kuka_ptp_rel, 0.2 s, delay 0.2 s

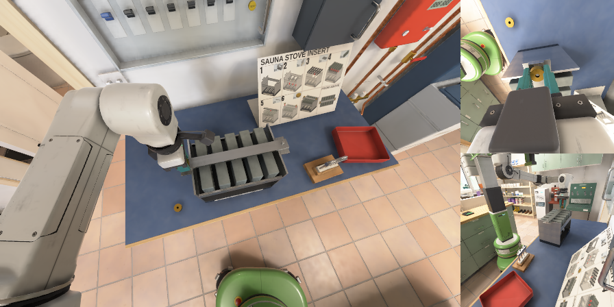R joints -97 76 91 97 -76 -91 -106, 654 335 239, 0 0 -100, 96 27 0, 27. Torso joints 532. Camera 502 197 650, 41 1 -91, 3 -100 0

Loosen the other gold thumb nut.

PTP_REL {A1 -0.09, A2 -1.53, A3 -1.52, A4 -0.19, A5 0.97, A6 -1.51, A7 -14.60}
GRIP(42.1)
